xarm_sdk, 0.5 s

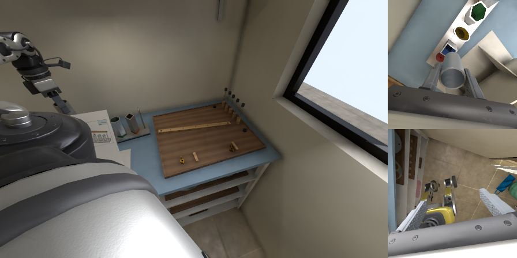R 249 -205 406, 0 0 -100, 0 -100 0, 110. L 84 721 236, 0 0 -100, 2 -100 0, 45. Base. Head 43 44. Camera 100 56 541, 53 49 -69, 68 -73 0
right.set_servo_cartesian([249.0, -205.0, 406.2, -180.0, 0.0, 0.0])
right.set_gripper_position(850)
left.set_servo_cartesian([83.7, 720.7, 236.1, -179.9, -0.3, 1.1])
left.set_gripper_position(348)
base.move(0.0, 0.0, 0.0)
head.move(43.0, 43.5)

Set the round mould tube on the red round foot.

right.set_servo_cartesian([249.1, -205.0, 405.9, -180.0, 0.0, 0.0])
left.set_servo_cartesian([28.8, 763.4, 178.5, -179.5, 0.3, -0.9])
left.set_gripper_position(258)
base.move(-0.1, 0.0, 0.0)
